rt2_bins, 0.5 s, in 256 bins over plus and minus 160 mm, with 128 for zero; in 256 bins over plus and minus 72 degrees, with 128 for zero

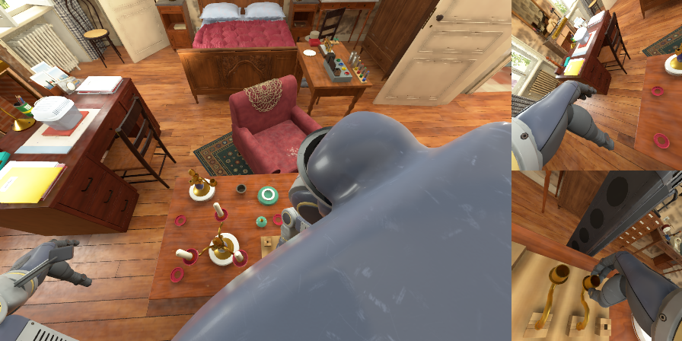R 43 -189 72, 0 0 -100, -55 84 0, 17, tips 15 30 123, 24 66 125, 6 59 124, -10 40 60, -21 40 54. L 421 240 385, 0 0 -100, -100 0 0, 96, tips 15 12 123, 21 -106 124, 4 -106 125, -13 -107 122, -28 -104 102. Base. Head -45 57. Camera 81 -49 871, 38 -38 -84, -71 -71 0

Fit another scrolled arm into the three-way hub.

0 128 128 128 128 128 128 195 127 108 134 130 141 131 128 137 131 128 128 129 127 128 128 128 128 128 128 128 128 0 128 128 128 128 128 128 128 128 128 128 128 128 128 128 128 128 128 128 128 128
